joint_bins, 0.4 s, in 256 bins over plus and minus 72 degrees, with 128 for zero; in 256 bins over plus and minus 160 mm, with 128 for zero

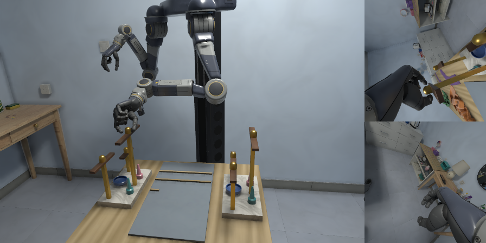R joints 86 31 -45 135 48 -113 -1, 332 -330 393, 0 0 -100, 100 0 0, 30, tips 15 24 125, 24 70 126, 7 69 125, -10 40 66, -21 39 59. L joints 67 30 -103 98 -40 -76 11, 506 311 258, 22 87 -44, -97 24 0, 17, tips 15 -24 124, 15 -69 125, 6 -43 73, -10 -39 65, -21 -39 59. Torso joints 740. Base. Camera 802 1185 605, -49 -80 -34, -84 54 -5

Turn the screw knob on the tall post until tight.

128 128 128 128 128 128 128 81 128 128 128 128 128 128 128 128 128 128 128 128 128 128 128 126 127 130 127 127 127 128 45 128 128 128 128 128 128 128 128 128 128 127 129 128 128 128 128 128 128 128
